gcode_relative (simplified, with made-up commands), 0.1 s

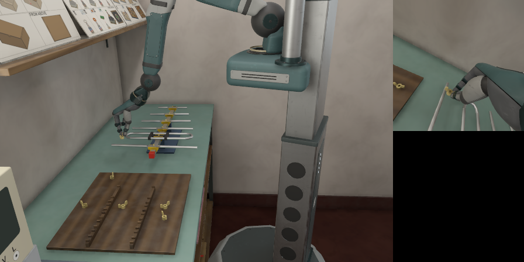R 554 233 129, -2 17 -98, 99 17 1, 0, tips 15 40 124, 16 53 126, 6 43 66. Base. Camera -258 1147 623, 43 -82 -39, -89 -46 -3

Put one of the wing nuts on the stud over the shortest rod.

G91 G1 X2.1 Y-26.4 Z0.5 A0.1 B-0.1 C-2.7 S0.0
